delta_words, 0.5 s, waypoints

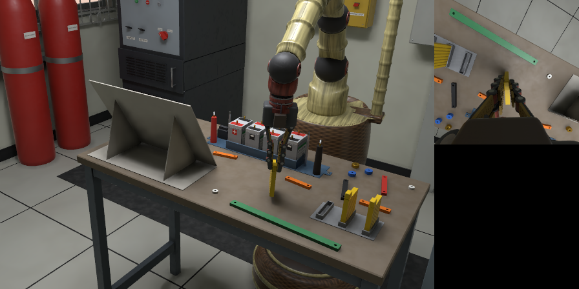R 179 584 1142, -1 100 0, -99 -1 10, 12. Base. Camera 713, 1 42 91, 100 -2 0

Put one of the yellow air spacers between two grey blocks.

R right 17 up 83 away 76 cw 8 close 12 B500500500
